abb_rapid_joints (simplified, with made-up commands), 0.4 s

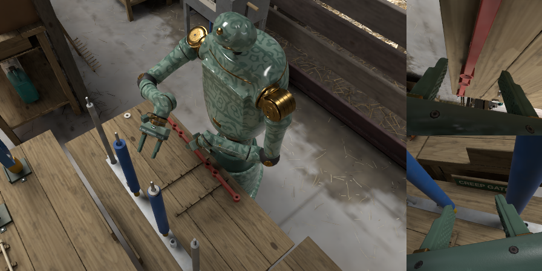R joints 63 18 -61 115 56 -103 -99, 531 13 379, 71 33 -63, 42 -91 0, 56. L joints 5 11 -53 108 51 -83 -16, 235 -78 80, -2 -58 -81, 100 -4 0, 70. Torso joints 329. Base. Camera 779 697 1443, -36 -46 -81, -79 61 1
T_ROB_R: MoveAbsJ [63.2,17.7,-61.1,115.4,55.6,-103.0,-98.6], v10, fine, tool0;
T_ROB_R: g_MoveTo 55.8;
T_ROB_L: MoveAbsJ [4.8,10.6,-53.2,108.1,50.7,-83.2,-16.4], v10, fine, tool0;
T_ROB_L: g_MoveTo 70.2;
Set_torso [329.2];
Set_base [0.0,0.0,0.0];

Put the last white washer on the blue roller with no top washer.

T_ROB_R: MoveAbsJ [50.6,33.3,-60.6,127.9,45.8,-104.7,-88.2], v400, fine, tool0;
T_ROB_L: MoveAbsJ [4.8,10.6,-53.2,107.9,50.6,-83.0,-16.5], v10, fine, tool0;
Set_base [-0.1,0.0,0.0];
